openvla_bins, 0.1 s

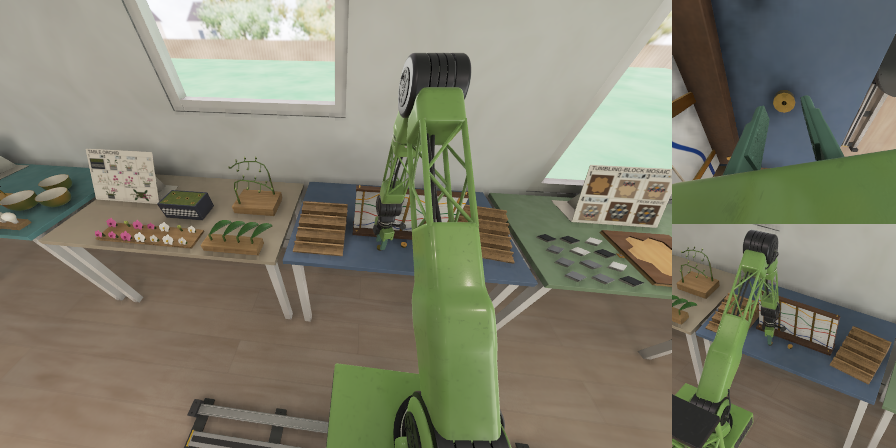R 212 99 1068, 0 72 70, 21 68 -70, 42. Base. Camera 1588, 0 -72 -70

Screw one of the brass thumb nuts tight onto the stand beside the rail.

128 131 131 128 127 127 104 128 128 128
